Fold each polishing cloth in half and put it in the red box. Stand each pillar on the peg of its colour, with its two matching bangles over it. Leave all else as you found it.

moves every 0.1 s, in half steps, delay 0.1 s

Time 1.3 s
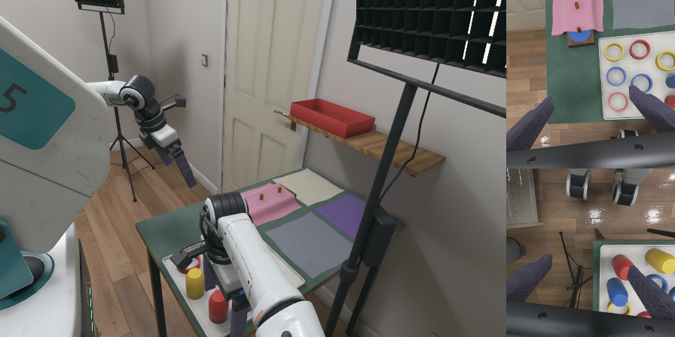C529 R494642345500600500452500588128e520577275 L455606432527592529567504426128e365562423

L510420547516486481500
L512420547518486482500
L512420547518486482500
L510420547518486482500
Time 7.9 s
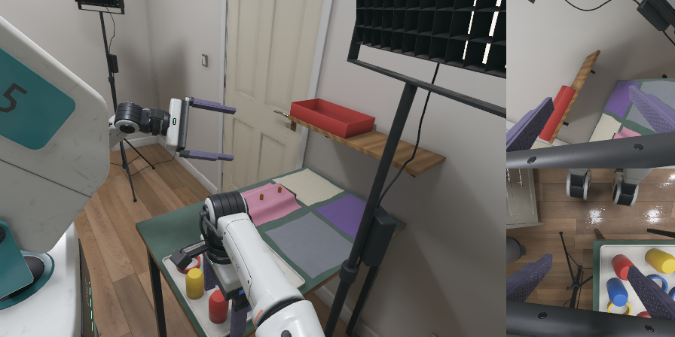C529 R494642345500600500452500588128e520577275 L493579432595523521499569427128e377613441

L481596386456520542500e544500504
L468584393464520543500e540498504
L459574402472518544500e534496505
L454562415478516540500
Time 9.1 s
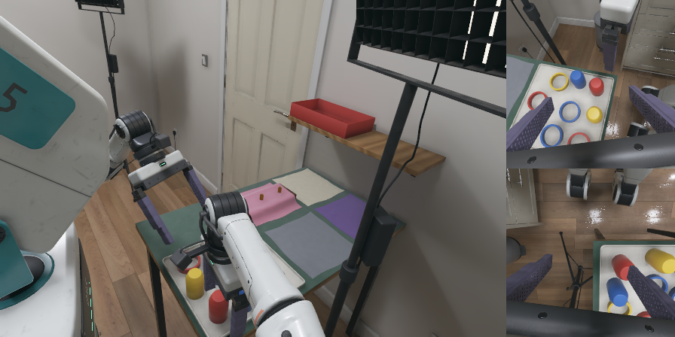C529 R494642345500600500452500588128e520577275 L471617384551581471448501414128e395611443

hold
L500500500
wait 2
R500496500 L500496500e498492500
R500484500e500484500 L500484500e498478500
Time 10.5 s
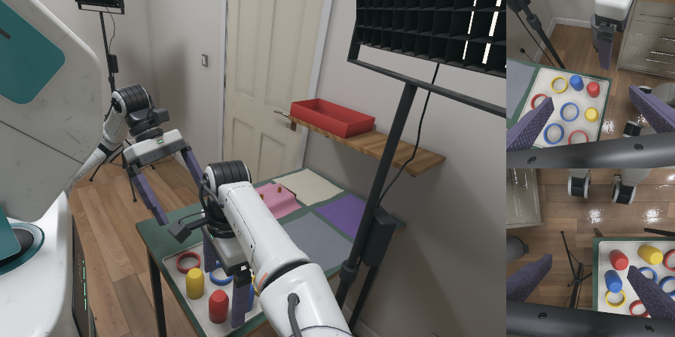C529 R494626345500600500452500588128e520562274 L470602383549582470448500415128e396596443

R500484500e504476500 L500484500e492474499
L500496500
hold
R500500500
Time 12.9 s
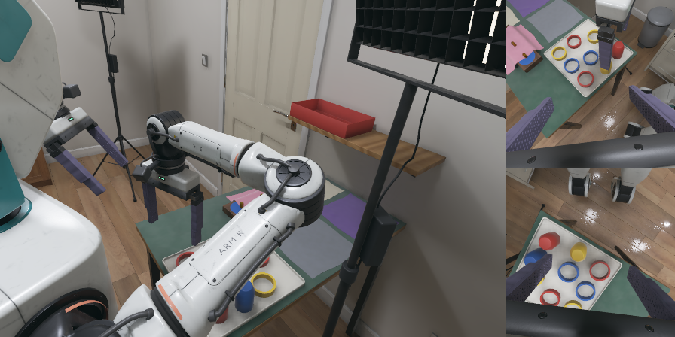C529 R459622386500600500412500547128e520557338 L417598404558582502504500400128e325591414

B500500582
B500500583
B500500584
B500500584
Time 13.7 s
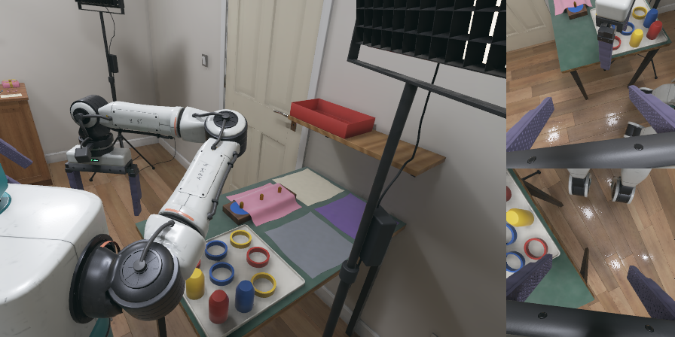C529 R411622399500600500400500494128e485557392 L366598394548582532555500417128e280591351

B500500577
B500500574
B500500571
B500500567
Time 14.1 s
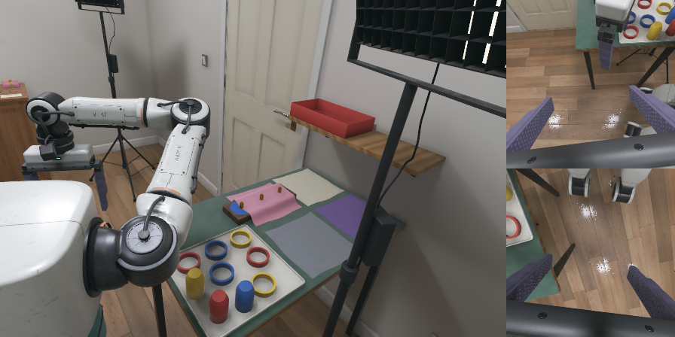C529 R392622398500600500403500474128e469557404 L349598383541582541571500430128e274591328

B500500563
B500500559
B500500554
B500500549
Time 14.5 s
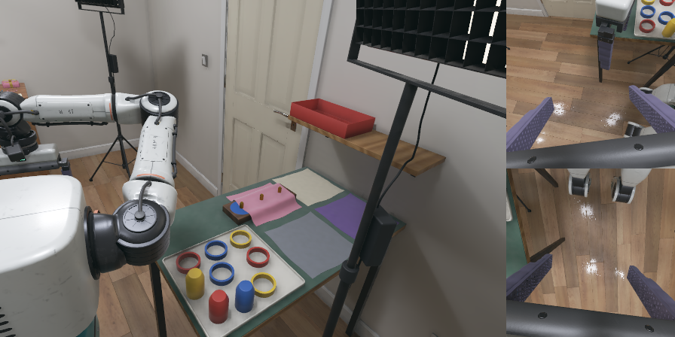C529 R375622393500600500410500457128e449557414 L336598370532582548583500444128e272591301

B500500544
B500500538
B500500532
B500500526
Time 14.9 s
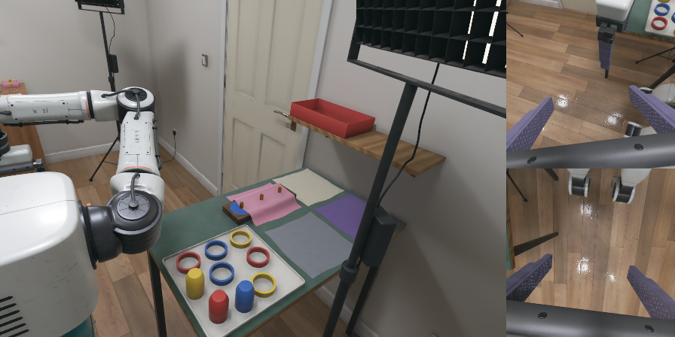C529 R364622388500600500416500445128e434557418 L328598360526582552589500455128e274591282

B500500520
R502500502 L502500502 B500500514
L502500502500502500500 B500500508
hold
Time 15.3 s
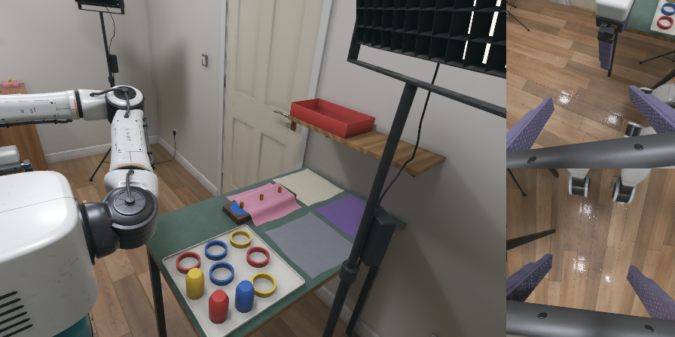C529 R360622385500600500419500441128e426557420 L325598356523582553592500460128e276591274

hold
hold
B504500500
B510500501
B518500501
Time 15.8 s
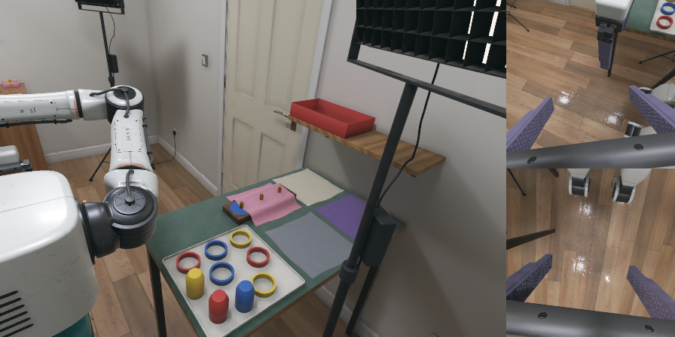C529 R360622385500600500419500441128e426557421 L325598356523582553592500460128e276591274

B527500500
B534500499
B541500500
B547500500
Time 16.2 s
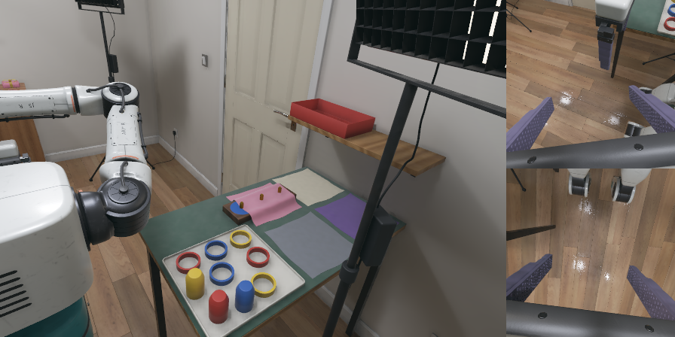C529 R352622396500600500419500441128e417557433 L317598367523582553592500460128e267591286

B553500500
B558500500
B562500500
B565500500
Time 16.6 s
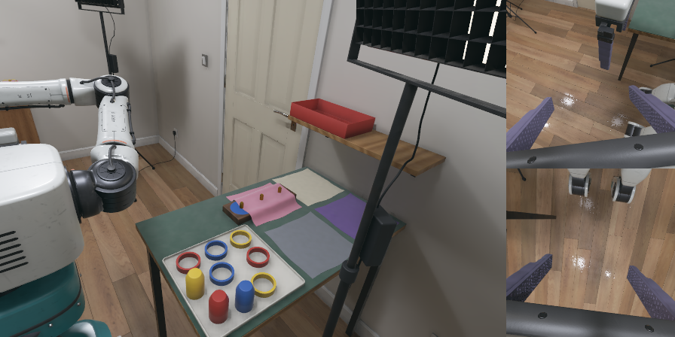C529 R337622415500600500419500441128e402557453 L303598386523582553592500460128e252591306

B567500500
B569500500
B570500500
B570500500
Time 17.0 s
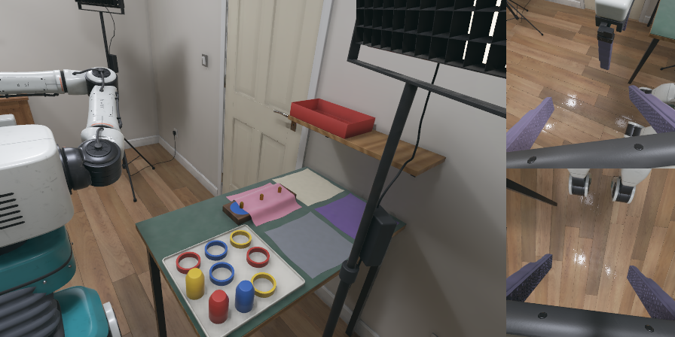C529 R322622436500600500419500441128e388557471 L288598407523582553592500460128e239591324

B569500499
B567500499
B564500500
B560500500
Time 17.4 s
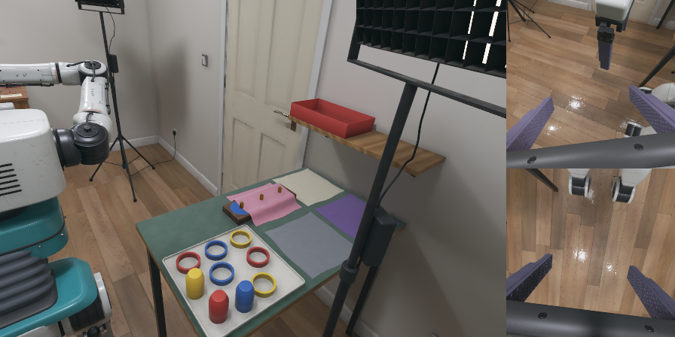C529 R304622461500600500419500441128e370557496 L269598432524582553591500460128e220591349

B555500500
B550500500
B544500500
B537500500
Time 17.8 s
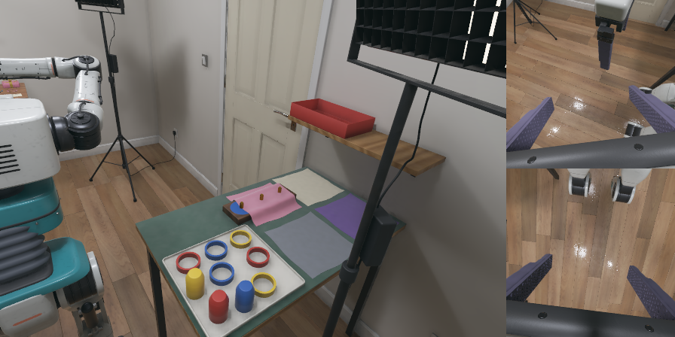C529 R289622481500600500419500441128e356557516 L255598452524582553591500460128e206591369

B530500500
B523500500
B515500500
B507500500
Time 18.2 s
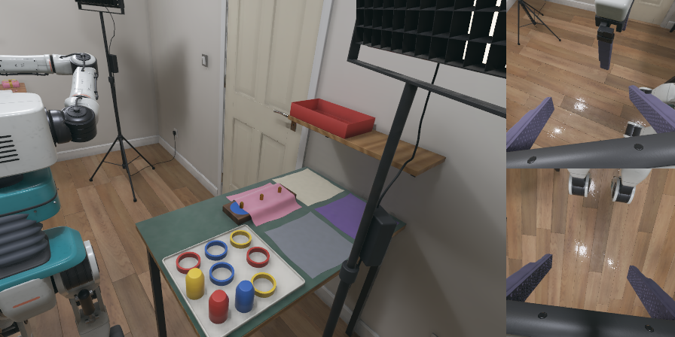C529 R281622492500600500419500441128e347557527 L246598463524582553591500460128e198591380

B503500498
B504500493
B508500486
B513500479
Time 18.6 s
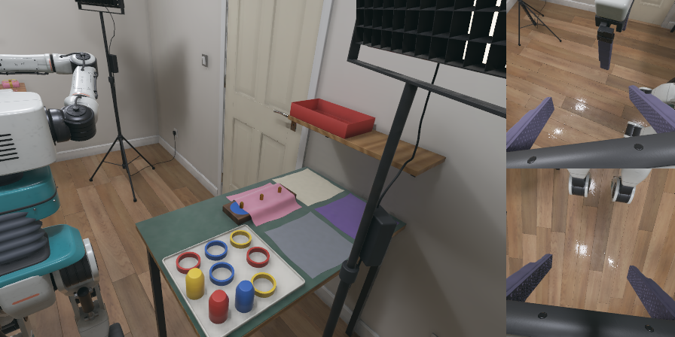C529 R280622495500600500419500442128e348557529 L246598466524582552591500458128e195591386

B517499472
L500500502 B520499466
R502500502 L502500502 B523499460
B527499454
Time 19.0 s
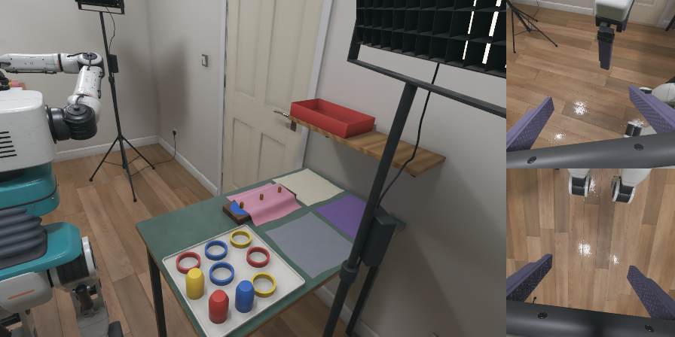C529 R283622504500600500414500448128e352557533 L246598478528582550587500452128e190591400

B530499448
B533499443
B536498439
L500500502 B538497435
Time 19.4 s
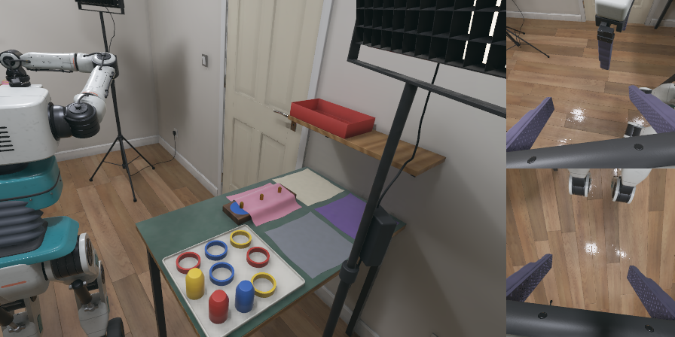C529 R291622521500600500407500462128e364557539 L250598501536582545579500439128e182591433

B540497430
B542497426
R502500500 L502500500 B544497424
B546497421
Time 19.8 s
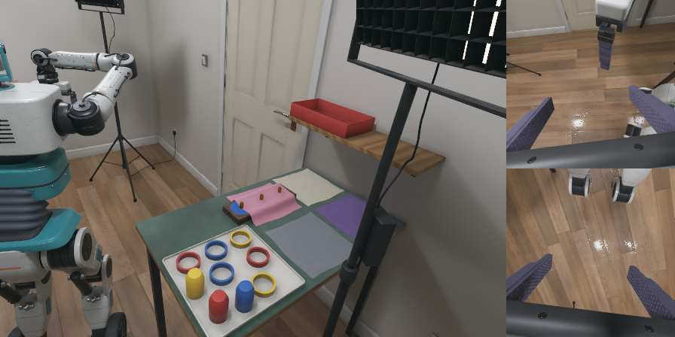C529 R305622542500600500402500483128e380557544 L262598531544582537564500423128e181591479

B547497419
B548496418
B548496417
B548496416
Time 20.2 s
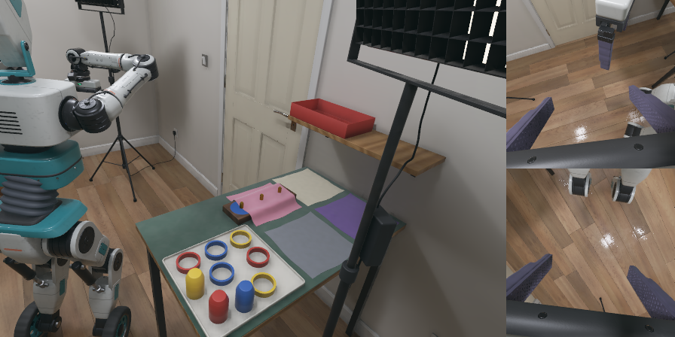C529 R330622565500600500401500510128e406557545 L285598566553582523540500409128e196591545

B548497416
B548497418
B547496419
B546496421
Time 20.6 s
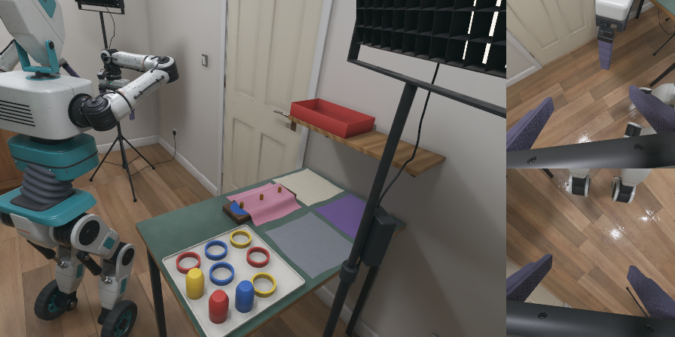C529 R358622578500600500406500535128e426557540 L315598591557582509516499401128e223591593

B544497423
B543497426
B541497429
B539498433
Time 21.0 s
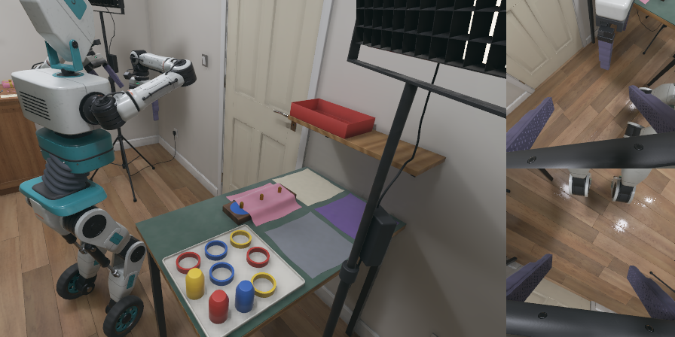C529 R386622584500600500417500556128e443557531 L347598607557582495493499400128e257591629

B536498437
R498500500 B533498442
B530499447
B528499453
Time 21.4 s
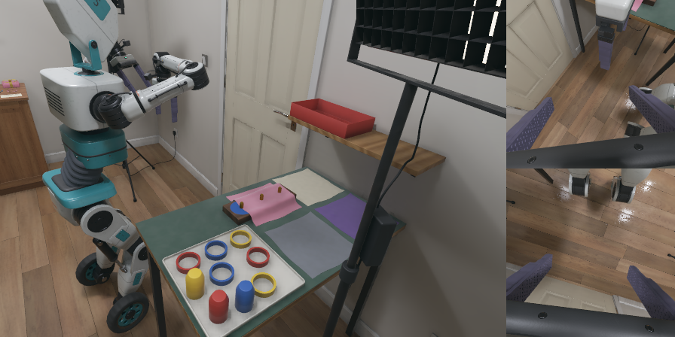C529 R406622584500600500428500569128e452557524 L371598613556582486476499403128e282591647

B524499458
L498500500 B521499464
B517500471
B513500477
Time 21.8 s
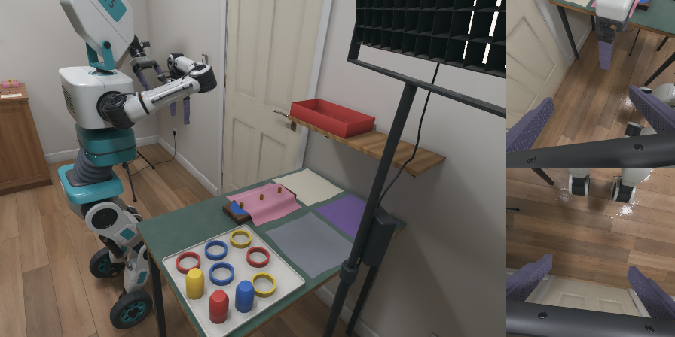C529 R422622582500600500437500578128e459557517 L391598615553582479463500407128e307591661

R498500502 L498500502 B509500484
B505500491
B503500496
B508500493
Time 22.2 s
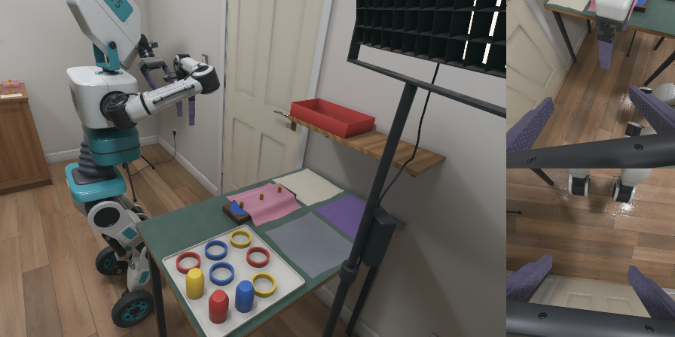C529 R428622580500600500442500581128e462557513 L399598615552582476459500409128e317591665

B517500486
B528499476
B539499468
B548498460
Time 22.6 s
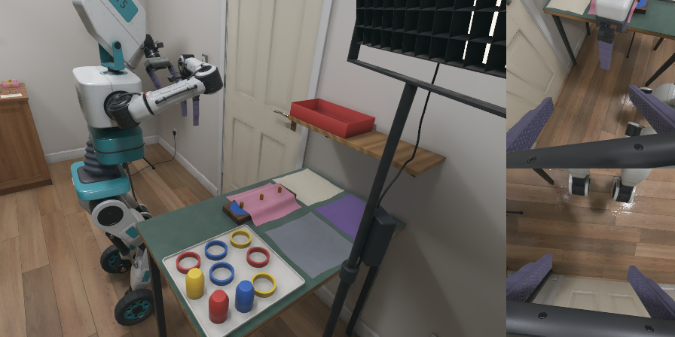C529 R435622581500600500445500584128e466557513 L407598617552582474455500411128e328591670

B554498454
B560497449
R502500498 L502500498 B564497446
B566497445
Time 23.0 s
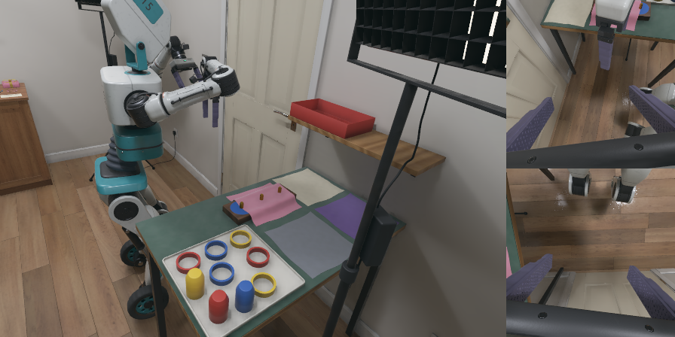C529 R460622581500600500457500590128e482557509 L438598620547582467443500418128e367591684

B566497444
B564496445
B561496448
B556497452
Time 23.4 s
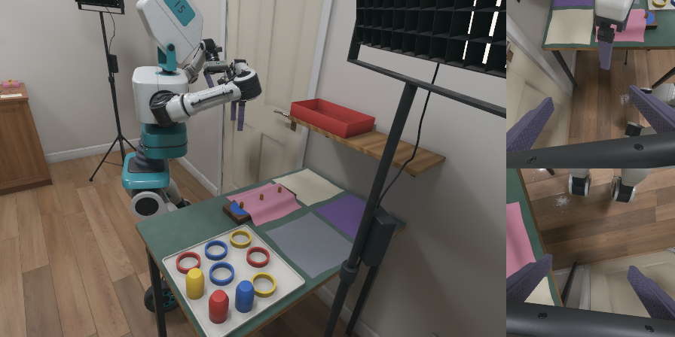C529 R493622576500600500473500596128e502557501 L477598618541582459430500429128e418591693

B550498457
B542499464
B533499472
B522500481
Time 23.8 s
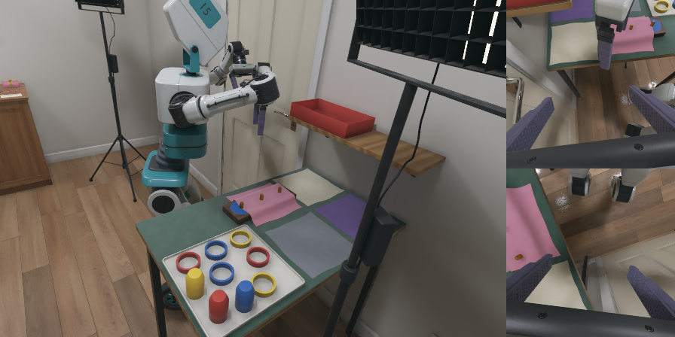C529 R516622568500600500486500599128e515558493 L507598612535582454421499439128e458591694

R496498502 L496498502 B511500490
hold
hold
hold
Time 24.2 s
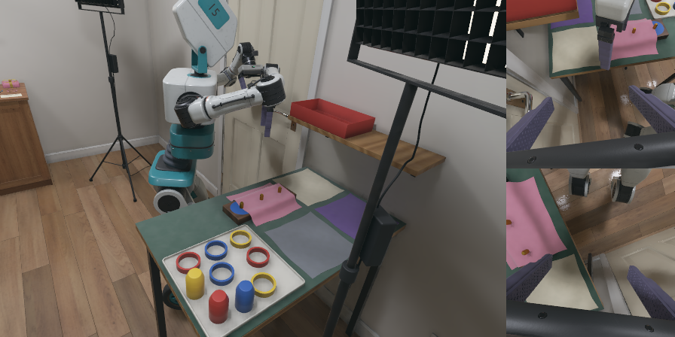C529 R522622565500600500490500599128e519557490 L515598610533582453419500442128e468591694

hold
hold
R501502486500508500460 L503504492500500500460
R503504472500518500460 L504510482500500500460
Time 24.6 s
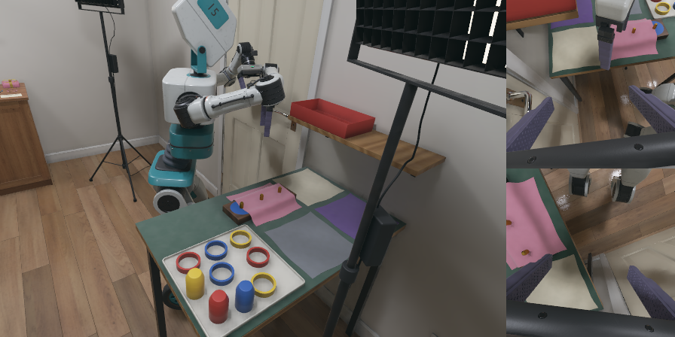C529 R522622565500600500490500599128e519557490 L514598610534582453419500441128e468591694

R506506456500526500460 L507516472500500500460
R509506447500532500460 L509518467500498500500
R509508445500536500460 L511520465500498500460
R507508444500536500474 L511520465500498500460
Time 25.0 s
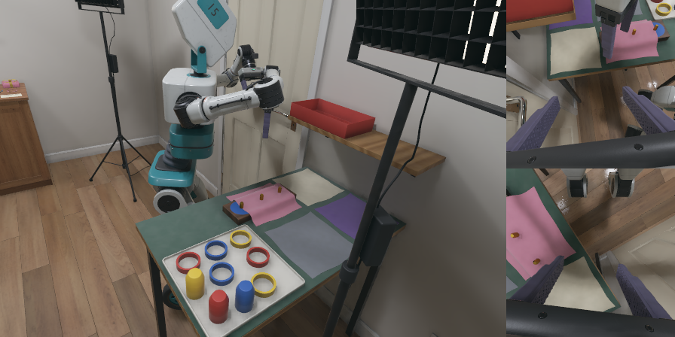C529 R523623557500600500508500600082e517558482 L516601604534582453419500441096e473592691

R507508442500536500500 L509520465
R509508443500536502500 L507520465
R509510447498534502500e478502456 L507520465
R509510451498534500500e478500460 L507520467
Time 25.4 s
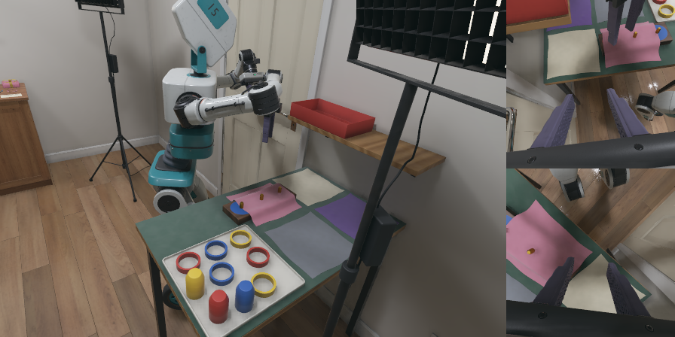C529 R525625544500600501535499594056e513560470 L518606597534582454420500440056e479593687

R506508460500536500500e481502468 L505518470
R505506468500536500500 L505516472
R507506472498534500500 L505516472
R507506472498534500500 L503516472
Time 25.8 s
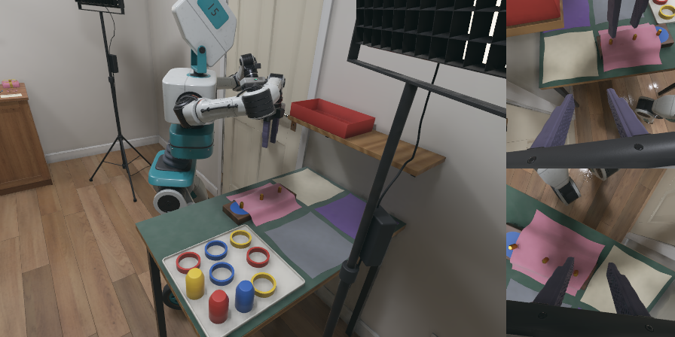C529 R527627534500600500562500579056e508561461 L520610589534582454420500440056e486595682

R507506472500536500500 L502516474
R505506472500536500500 L502516474
R505508472500536500500 L503516472
R506508474500534500500 L503516472
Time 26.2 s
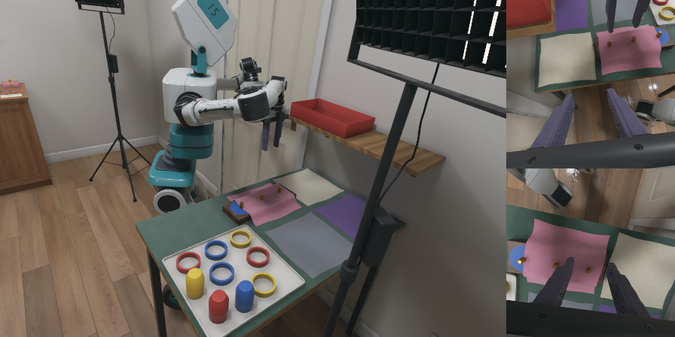C529 R528628529500600500579500562056e505562457 L520613584534582454420500440056e489596679

R506508474500534500500 L502516474
R507506472500536500500 L502516474
R507506472500536500500e483498484 L502516474
R507508472500534500500 L503516472
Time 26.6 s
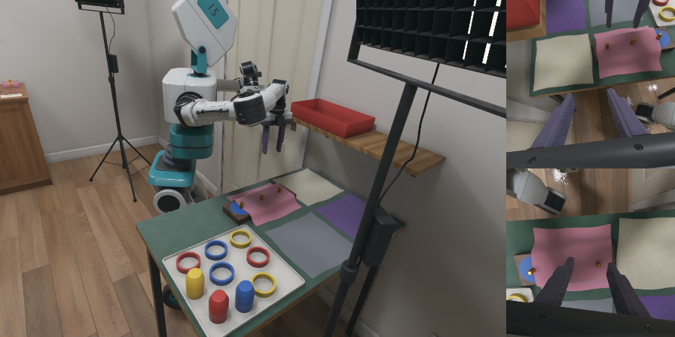C529 R529630523500600500594500535056e501563452 L521617577534582454420500440056e494598673

R506508474500534500500 L502516474
R504508474500536500500 L501516472
R505506472500536500500 L503516472
R507506472500534500500 L502516474
